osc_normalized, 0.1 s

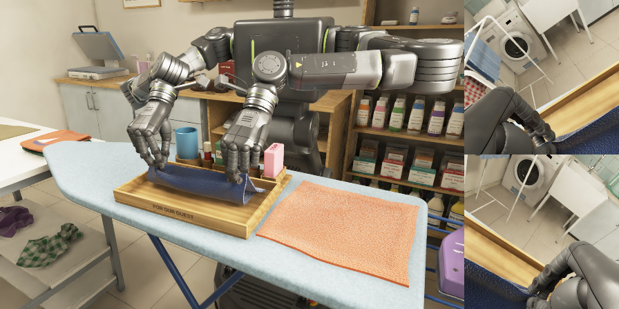R 537 -85 957, 5 8 -100, 100 4 5, 0, tips 17 30 123, 23 44 124, 6 43 124, -10 43 56, -22 42 51. L 531 106 960, 5 -7 -100, -100 -4 -5, 0, tips 16 -29 124, 23 -44 123, 6 -42 123, -10 -43 56, -22 -42 51. Base. Camera 1017 377 1234, -81 -46 -37, -48 87 -2

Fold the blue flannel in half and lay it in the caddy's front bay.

[0.048, 0.002, -0.059, 0.000, 0.000, 0.000, 1.00, 0.000, 0.000, 0.000, 0.000, 0.000, 0.000, 0.000, 0.000, 0.000, 0.000, 0.000, 0.000, 0.000, 0.000, 0.000, 0.047, 0.002, -0.059, 0.000, 0.000, 0.000, 1.00, 0.000, 0.000, 0.000, 0.000, 0.000, 0.000, 0.000, 0.000, 0.000, 0.000, 0.000, 0.000, 0.000, 0.000, 0.000, 0.000, 0.000, 0.000]
